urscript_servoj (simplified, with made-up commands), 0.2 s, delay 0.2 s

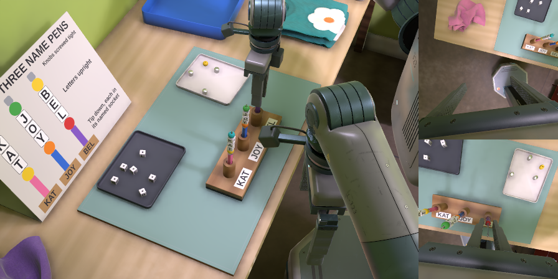R joints 114 41 -114 136 -82 72 -70, 423 -177 127, 0 0 -100, -34 -94 0, 25. L joints 132 62 -94 133 127 -101 73, 364 299 332, 0 0 -100, 0 -100 0, 128. Torso joints 624. Base. Camera 513 771 1098, 2 -64 -77, -100 -3 0
right: servoj([1.9955, 0.7179, -1.9920, 2.3759, -1.4398, 1.2542, -1.2294])
right: rq_move(204)
left: servoj([2.3012, 1.0902, -1.6360, 2.3148, 2.2198, -1.7606, 1.2786])
left: rq_move(0)
set_torso([0.624])
set_base([0.000, 0.000, 0.0000])

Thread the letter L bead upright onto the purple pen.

right: servoj([2.0035, 0.7258, -1.9816, 2.3144, -1.4049, 1.2747, -1.3020])
set_base([0.000, 0.000, -0.0003])
